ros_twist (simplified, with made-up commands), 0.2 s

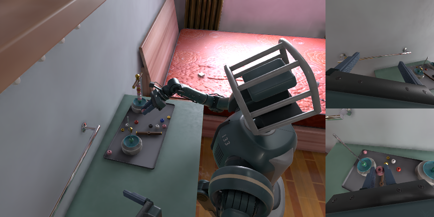R 545 -193 953, 64 43 -64, 56 -83 0, 24. L 367 394 1157, 98 -16 -14, -18 -97 -16, 110. Base. Camera 151 594 1769, 26 -69 -68, -94 -34 0

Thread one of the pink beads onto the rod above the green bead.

right_twist: {linear: {x: 0.024, y: 0.160, z: 0.158}, angular: {x: 0.02, y: 0.02, z: 0.46}}
right_gripper: {position: 0.000}
left_twist: {linear: {x: 0.000, y: 0.000, z: 0.000}, angular: {x: 0.00, y: 0.00, z: 0.00}}
left_gripper: {position: 0.110}
cmd_vel: {linear: {x: 0.000, y: 0.000}, angular: {z: 0.00}}
